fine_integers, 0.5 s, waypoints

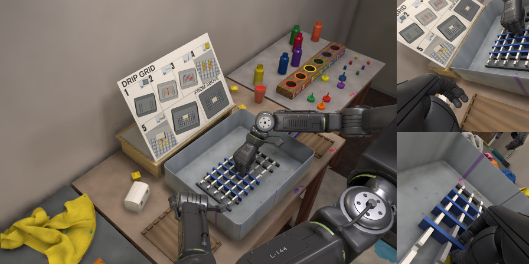R 496 -33 22, -3 3 -100, 2 100 3, 1, tips 13 29 105, 13 48 106, 6 38 53, -9 36 47, -18 35 43. L 450 294 161, 0 0 -100, -87 49 0, 44, tips 12 -11 104, 20 -67 105, 5 -68 105, -8 -34 55, -18 -33 50. Base. Camera 14 691 1060, 50 -51 -70, -71 -70 0
49645,-3321,2158,-252,-31129,-511,92,1280,2938,10475,1349,4758,10613,570,3823,5314,-866,3648,4744,-1837,3462,4331,44990,29366,16139,15807,-27149,4,4407,1238,-1101,10450,2009,-6739,10522,489,-6798,10530,-800,-3413,5529,-1756,-3251,5007,0,0,0

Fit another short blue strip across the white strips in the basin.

49539,-5911,9812,-2771,-31043,-493,660,1274,2550,10483,1249,5361,10512,526,3697,5945,-862,3410,5271,-1837,3317,4730,44965,29366,16156,15812,-27156,-2,4396,1244,-1111,10451,2006,-6745,10519,486,-6804,10526,-804,-3425,5487,-1782,-3297,4970,-5,-15,-2
